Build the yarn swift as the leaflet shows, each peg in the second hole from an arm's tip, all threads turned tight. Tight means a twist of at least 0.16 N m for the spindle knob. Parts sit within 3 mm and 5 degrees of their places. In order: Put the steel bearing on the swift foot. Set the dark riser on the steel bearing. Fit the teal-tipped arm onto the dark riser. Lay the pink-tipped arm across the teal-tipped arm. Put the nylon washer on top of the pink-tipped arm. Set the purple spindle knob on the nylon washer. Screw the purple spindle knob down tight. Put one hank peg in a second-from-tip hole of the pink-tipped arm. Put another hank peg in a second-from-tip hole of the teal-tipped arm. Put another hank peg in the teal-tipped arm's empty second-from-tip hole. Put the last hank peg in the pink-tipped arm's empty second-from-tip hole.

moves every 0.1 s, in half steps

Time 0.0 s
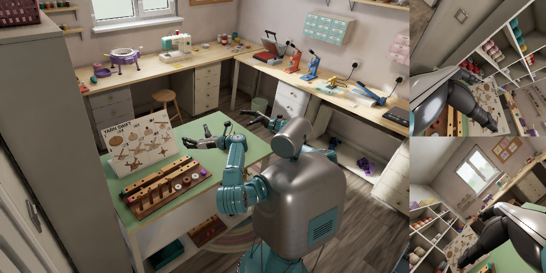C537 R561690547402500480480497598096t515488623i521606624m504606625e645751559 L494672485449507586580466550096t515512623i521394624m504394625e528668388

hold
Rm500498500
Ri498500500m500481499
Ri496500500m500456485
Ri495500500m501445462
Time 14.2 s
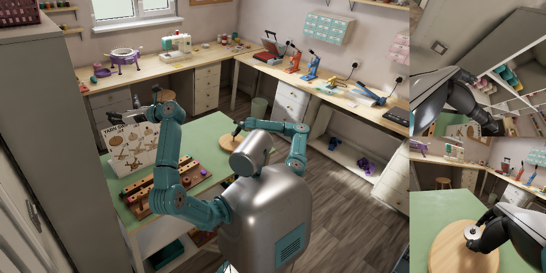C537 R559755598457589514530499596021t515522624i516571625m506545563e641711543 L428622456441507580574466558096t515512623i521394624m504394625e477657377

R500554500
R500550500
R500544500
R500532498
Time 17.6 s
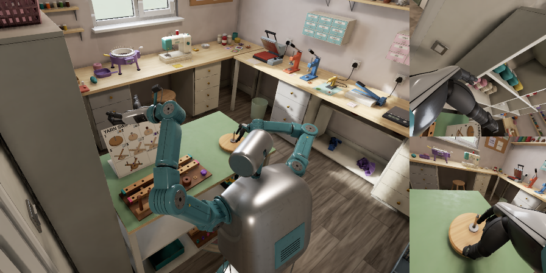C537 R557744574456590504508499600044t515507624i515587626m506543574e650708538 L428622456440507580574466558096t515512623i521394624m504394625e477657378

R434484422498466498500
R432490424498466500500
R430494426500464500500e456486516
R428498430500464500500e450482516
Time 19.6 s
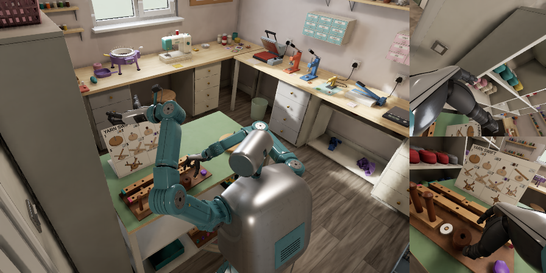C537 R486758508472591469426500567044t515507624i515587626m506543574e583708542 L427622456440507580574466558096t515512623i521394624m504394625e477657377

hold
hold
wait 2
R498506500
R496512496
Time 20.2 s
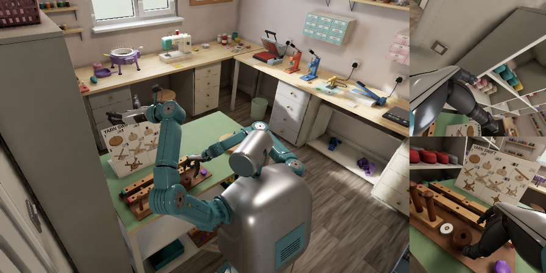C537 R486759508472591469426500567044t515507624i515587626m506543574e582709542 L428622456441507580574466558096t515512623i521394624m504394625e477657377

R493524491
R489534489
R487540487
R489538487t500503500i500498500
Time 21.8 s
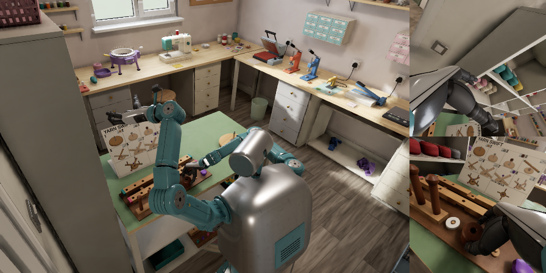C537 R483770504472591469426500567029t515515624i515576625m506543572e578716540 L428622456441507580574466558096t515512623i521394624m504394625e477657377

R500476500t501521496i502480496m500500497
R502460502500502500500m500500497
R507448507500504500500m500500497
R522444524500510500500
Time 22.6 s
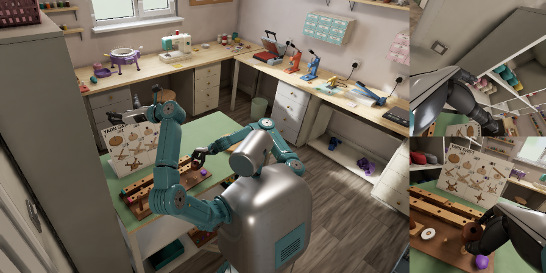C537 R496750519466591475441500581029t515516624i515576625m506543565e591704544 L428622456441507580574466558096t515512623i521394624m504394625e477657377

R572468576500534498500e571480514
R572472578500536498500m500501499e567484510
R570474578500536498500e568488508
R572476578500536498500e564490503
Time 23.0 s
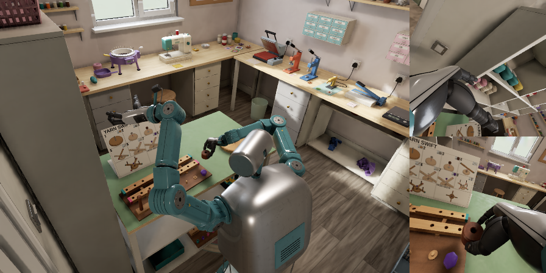C537 R512744537461591485465500594029t515516624i515576625m506544563e606701547 L427622456441507580574466558096t515512623i521394624m504394625e477657377

R572478578500538500500e564492501
R572480578500538500500e562496499
R572482578500536498500e558496497
R572484578500534498500e555498495
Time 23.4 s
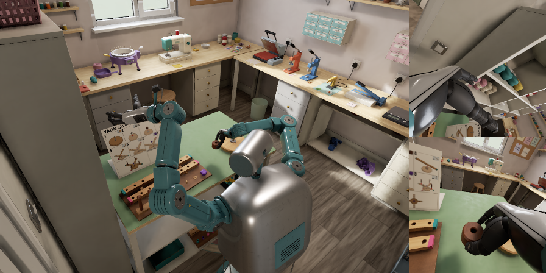C537 R528740554458591496492501600029t515516624i515576625m506544563e620700546 L428622456441507580574466558096t515512623i521394624m504394625e477657378

R572486580500534498500e553498492
R572486580500532498500
R572488578502528498500
R572492580502524500500
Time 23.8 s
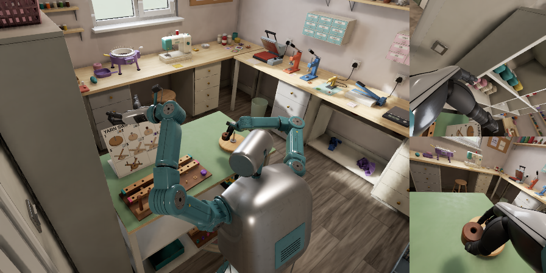C537 R543737572459591506514500599029t515516624i515576625m506544563e631700545 L428622456441507580574466558096t515512623i521394624m504394625e477656377

R571492582500518500500
R572494580500510500500e547510486
R570498578e548512484
R562504571e541514485
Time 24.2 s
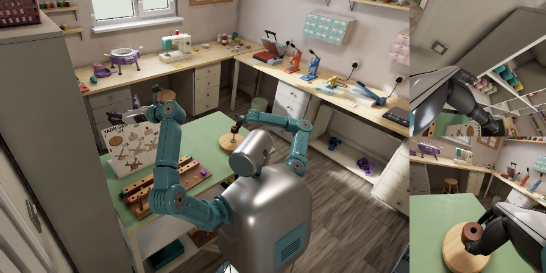C537 R559736589459591508520501598029t515516624i515576625m506544563e642703542 L428622456441507580574466558096t515512623i521394624m504394625e477657377

R553506559e529510488
R537508539
R520508524
R509504511
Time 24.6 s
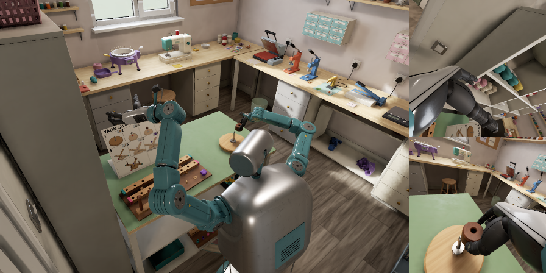C537 R566738597459591508520501598029t515516624i515576625m506544563e647705540 L428622456441507580574466558096t515512623i521394624m504394625e477656377

hold
hold
hold
hold
R490504501
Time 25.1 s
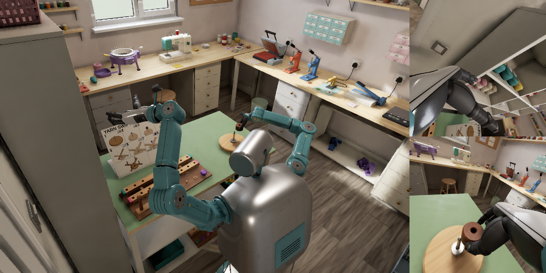C537 R566738597459591508520500598029t515516624i515576625m506544563e647706540 L428622456441507580574466558096t515512623i521394624m504394625e477656377

R478508504
R467514505
R465520505
R476526504
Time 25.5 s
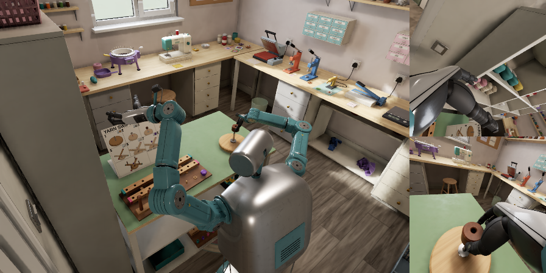C537 R559741598459591508520500598029t515516624i515576625m506544563e642706542 L427622456440507580574466558096t515512623i521394624m504394625e477656377

R490530501
R498530500
R500532500
R500542500
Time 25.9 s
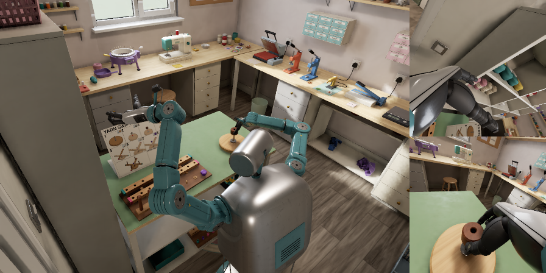C537 R558748598459591508520500598029t515516624i515576625m506544563e641708543 L428622456441507580574466558096t515512623i521394624m504394625e477656377

R502554500
R500556500e500514502
R500552500e498510502
R500538500
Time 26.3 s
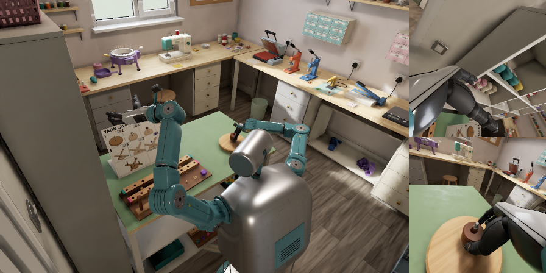C537 R558760598459591508520500598029t514516624i515576625m506544563e642711543 L428622456441507580574466558096t515512623i521394624m504394625e477657377

R500524500
R500512500
hold
hold
hold
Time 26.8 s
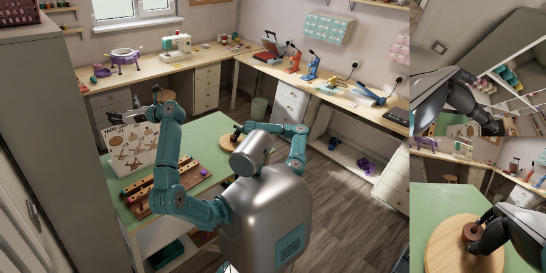C537 R559762598459591508520500598029t514516624i515576625m506544563e641713543 L428622456441507580574466558096t515512623i521394624m504394625e477657377

Rt501518497i502482497
Rt501509500i502494501m500497510
Rt501493502i502512502m498507539
Rt501478501i503525500m498540558
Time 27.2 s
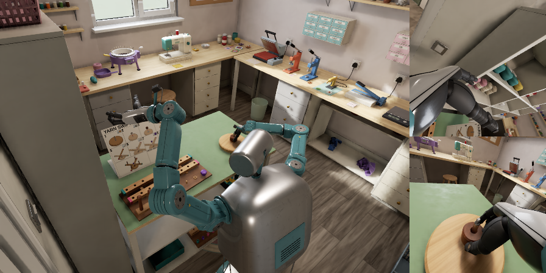C537 R559762598459591508520500598035t515513626i517582627m506543589e642713543 L428622456441507580574466558096t515512623i521394624m504394625e477657377

Rt501478499i502526497m497556548
Rt501483498i504517497m497548524
R496524500496500498500t500489497i503507498m500545511
hold
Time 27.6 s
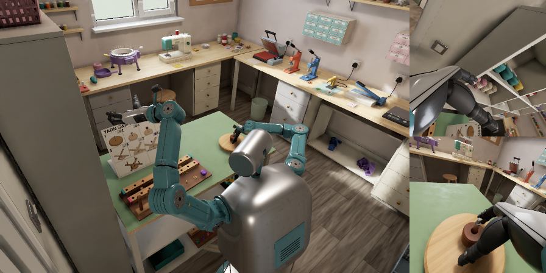C537 R558763599460591508521500598096t516490624i521604625m503602626e641713543 L427623456440507580574466558096t515512623i521394624m504394625e477657377

Rm501509499
Rt500507501i500497501m501496500
R506494501t500514502i500490501m500489500
R512482497t500517501i500488501m500488500
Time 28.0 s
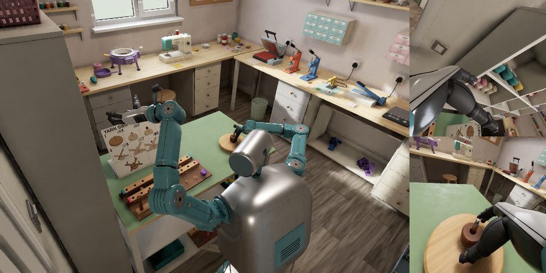C537 R559761598459591508521500598085t515498624i521598626m504599625e642712543 L427622456441507580574466558096t515512623i521394624m504394625e477657377

R523464494502498500500t500514500i500489500m500488500
R531450491502494500500t500505500i500490500m500488500
R526440482502488500500t500504500i500496500m500495500
R510434471502484500500t500505500i500495500m500495500
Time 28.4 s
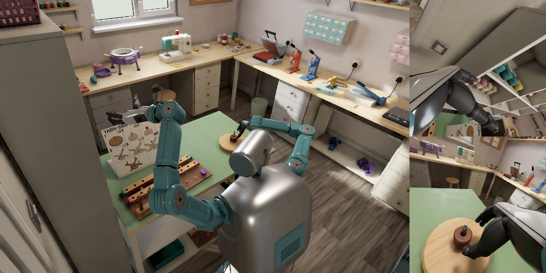C537 R564750595459591507515499599065t516508624i521588626m504587625e648710540 L428622456441507580574466558096t515512623i521394624m504394625e477657377

R483440458502480500500t500506500m500495500
R458448448502476498500t500505500i500497500
R437460440504470498500i500496500m500495500e479476508
R423472437506468501500i500496500
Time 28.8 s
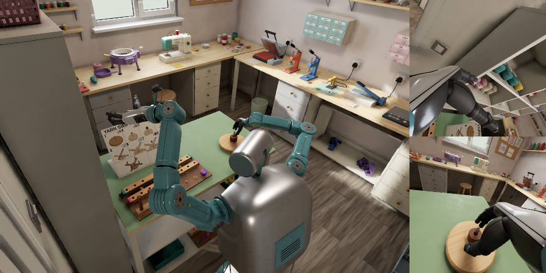C537 R556740585458591503498496600055t516513624i521584626m504582625e648706540 L427622456440507580574466558096t515512623i521394624m504394625e477657377

R417482439506466501500i500496500
R413490442504464498500t500502500i500499500
R410496444504462500500t500509499i500496499m500497499e446486518
R410500446506464501500t500502500i500498500m500499500
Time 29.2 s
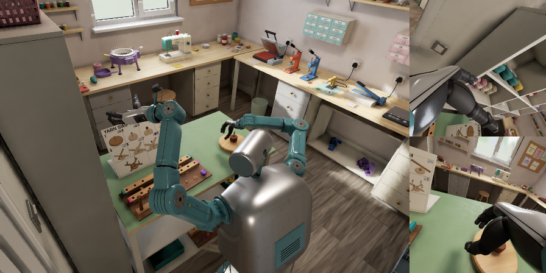C537 R535737570459591494468492595046t516518624i521579625m504579625e637703543 L428622456440507580574466558096t515512623i521394624m504394625e477657377

R410502446506464501500t500498500i500499500
R408506448506466501500
R406508448504468500500e429496512
R406508448504470500500e425494508
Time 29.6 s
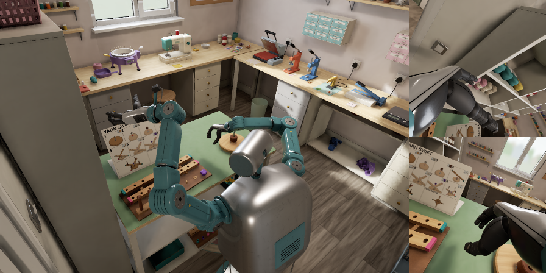C537 R515739559462592488446488583049t515515624i521579625m504579625e622702547 L428622456440507580574466558096t515512623i521394624m504394625e477657378

R408512448504472500500e421496503
R408516450504478502500
R408518450502486502500
R408518450502494500500
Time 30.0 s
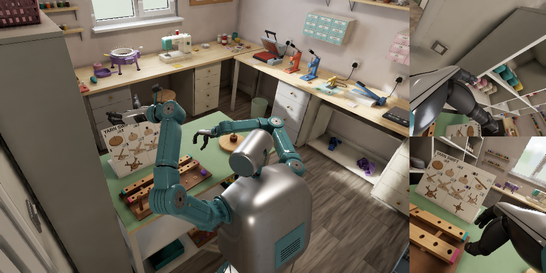C537 R495742547464592484434487574050t515515624i521579625m504579625e604703547 L428622456440507580574466558096t515512623i521394624m504394625e477657377

R408518450502498500500e403502480
R408522452e406506474
R408526452500500502500e408514468
R410530454e409518462
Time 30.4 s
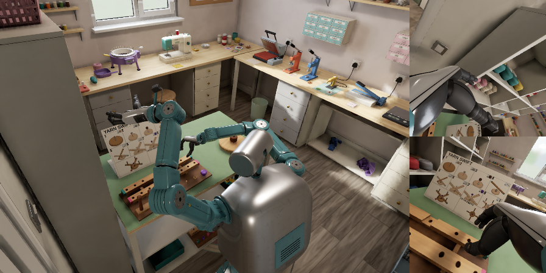C537 R475747537464592484434487574050t515515624i521579625m504579625e583705541 L428622456440507580574466558096t515512623i521394624m504394625e477657377

R412532454e410518454
R415536457
R427536464
R444538473e447546461
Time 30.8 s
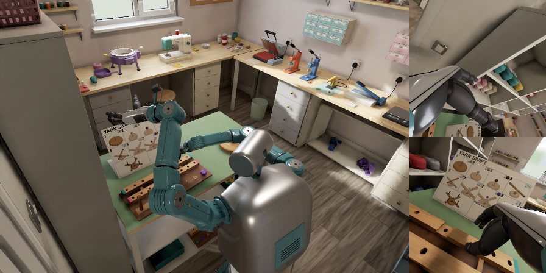C537 R458755528464592484434487574050t515515624i521579625m504579625e565710531 L427622456440507580574466558096t515512623i521394624m504394625e477657377

R465532485e468540475
R482524495
R492510497
R498504500
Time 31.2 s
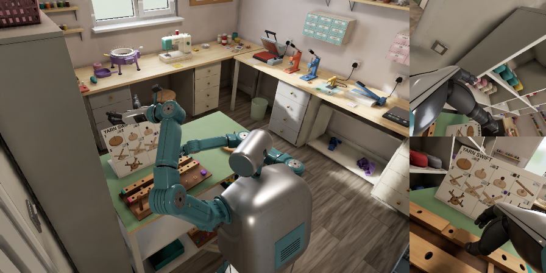C537 R454759526464592485434486574050t515515624i521579625m504579625e560715527 L428622456441507580574466558096t515512623i521394624m504394625e477657378

hold
hold
hold
R496510500
R492522497e493524491
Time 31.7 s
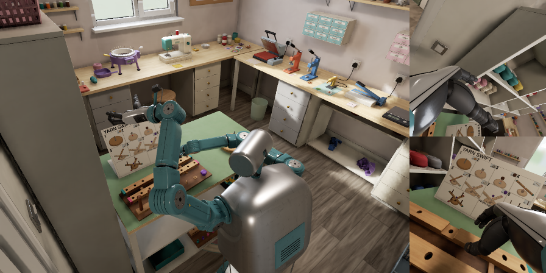C537 R453760527464592485434486574050t515515624i521579625m504579625e560716527 L428622456441507580574466558096t515512623i521394624m504394625e477657377

R485538493e487540485
R481548492t500503500i500497500m500497500
R482544495t500505500i500495500m500495500
R488530495i500495500m500495500
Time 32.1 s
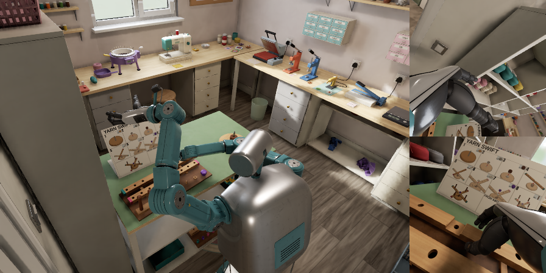C537 R450769525464592485434487574045t515517624i521576626m504576625e557723523 L427622456441507580574466558096t515512623i521394624m504394625e477657378

Rt500504500i500495500m500495500
Rt500504500i500495500m500495500
R500500502i500495500m500495500
Rt500504500i500494500m500495500
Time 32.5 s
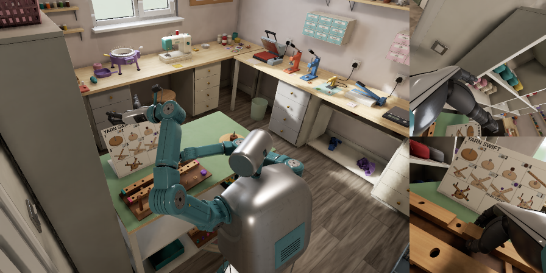C537 R449770525464592485434486574035t516521624i521571626m504571625e556725522 L428622456441507580574466558096t515512623i521394624m504394625e477657377

Rt499499500i500499500m500495500
Rt500506499i500496499m500498499
Rt501519496i500488497m500495498
Rt502531490i500480493m500491496
R500498500t503533488i499479492m500490496
R500490500t503534488i499477492m500488496
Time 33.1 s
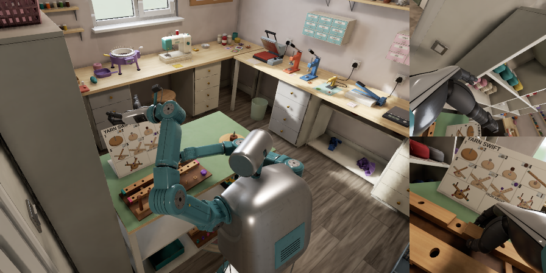C537 R449770525464592485434486574030t516523624i521568625m504568625e556725522 L428622456441507580574466558096t515512623i521394624m504394625e477657377

R502476502
R511458507
R525444512500502500500
R546436526500508502500
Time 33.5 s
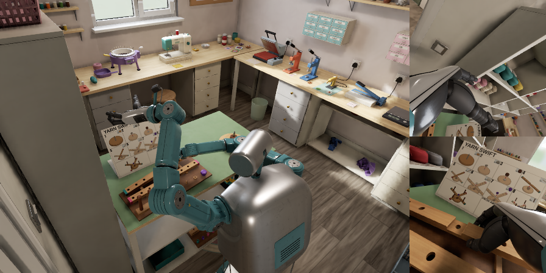C537 R452763526464592485435486574030t515523624i521567625m504568625e559721525 L427622456441507580574466558096t515512623i521394624m504394625e477657377

R565436538500516502500e556460551
R577440545498522502500e562460551
R582446547498526502500e562466545
R584454551498530502500e563472539
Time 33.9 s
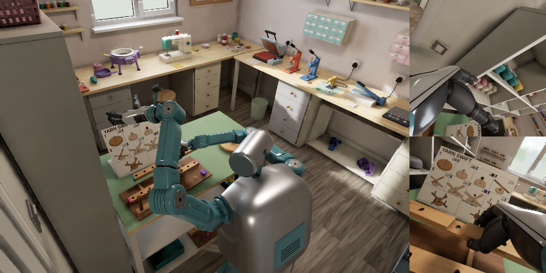C537 R465751534461591490445485582030t514523624i521567625m504568625e572713536 L428622456441507580574466558096t515512623i521394624m504394625e477657377

R586456553498532502500e559472533
R586460553498534502500e560476529
R586464553498536502500e558480525
R586468553498536502500e556482521
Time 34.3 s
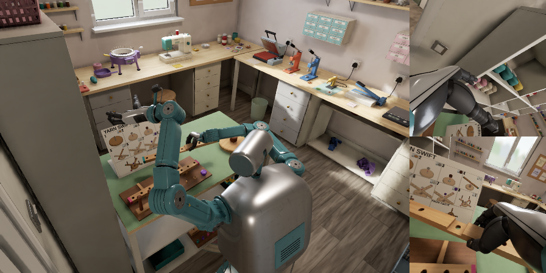C537 R486741547457590500470485594030t514523624i521567625m504568625e585708543 L427622456441507580574466558096t515512623i521394624m504394625e477657377

R588470552498536502500e555482517
R586472551498538502500e555486515
R586476551498538502500t506534488e547484510
R586478551498538502500
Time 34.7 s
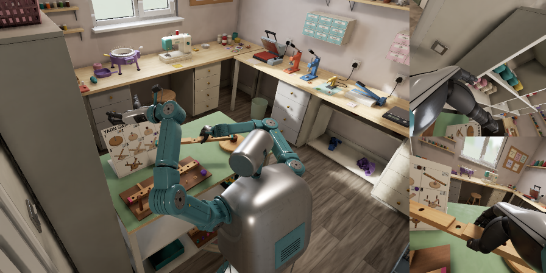C537 R505735559457590511497486599030t514523624i521567625m504568625e597705546 L427622456441507580574466558096t515512623i521394624m504394625e477657377

R586480551500538502500
R588482550500538502500
R590486550498538502500e552494504
R592490550498538502500e554494503
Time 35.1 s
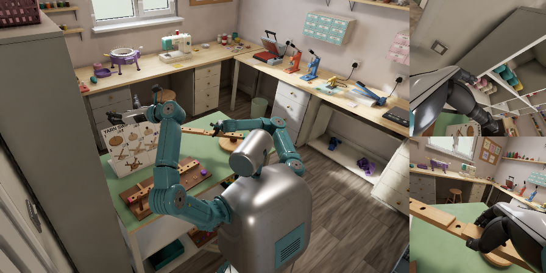C537 R524732570460589522524487596030t516522624i521567625m504567625e608703547 L427622456441507580574466558096t515512623i521394624m504394625e477657377

R594494550500536502500e554496501
R594500548500534502500
R594504546498534502500
R595514544498532502500
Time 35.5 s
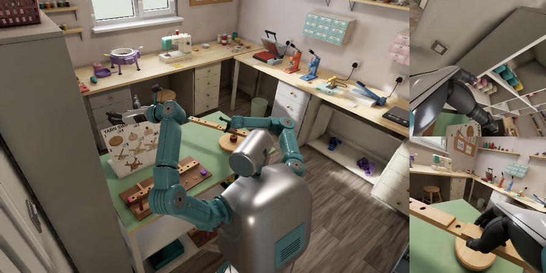C537 R545732581466589531549489587030t516522624i521567625m504567625e620704547 L427622456441507580574466558096t515512623i521394624m504394625e477657377

R591522542500528502500
R575530534500522502500e553514492
R558532527500518500500
R539528519500512500500
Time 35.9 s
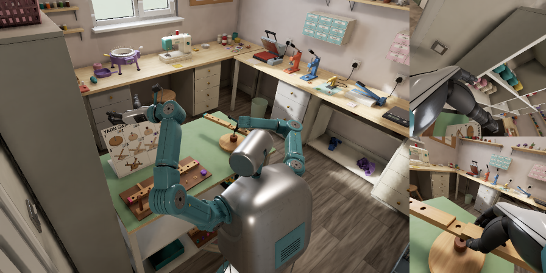C537 R561738589471589536563490577030t516522624i521567625m504567625e631708546 L428622456441507580574466558096t515512623i521394624m504394625e477657377

R521520512500506500500
R508510505
hold
hold
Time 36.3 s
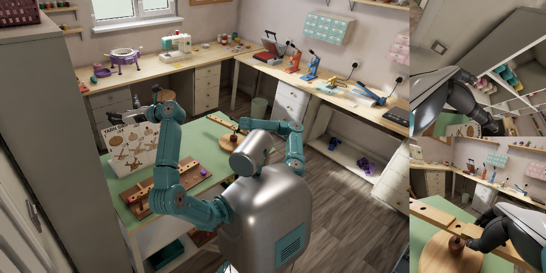C537 R564741590472589536565490575030t516522624i521567625m504567625e633709546 L427622456441507580574466558096t515512623i521394624m504394625e477657377

hold
hold
R504502500504500504500
R508508501505500506500
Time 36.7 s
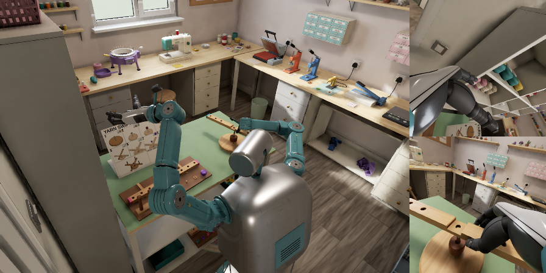C537 R565741590470588538565490575030t516522624i521567625m504567625e634710545 L427622456441507580574466558096t515512623i521394624m504394625e477657377

R510520501505500506500
R508528503505502506500t503534488m501490497
R504528500
R504524500
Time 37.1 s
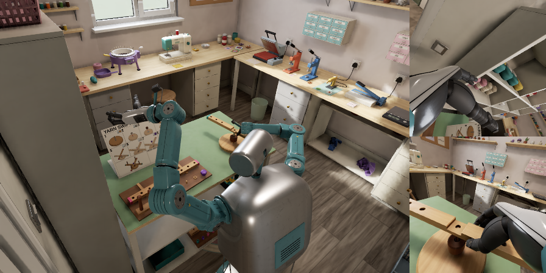C537 R566747591468586540566490574030t515522624i521567625m504567625e636713545 L428622456441507580574466558096t515512623i521394624m504394625e477657377

R502524500
R500524500
R500528498
R500532498
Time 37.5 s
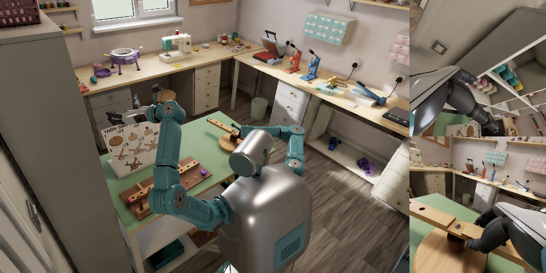C537 R566753591468586540566490574030t515522624i521567625m504567625e637715545 L428622456441507580574466558096t515512623i521394624m504394625e477657377

R500526500e502504500
R500518500
hold
hold
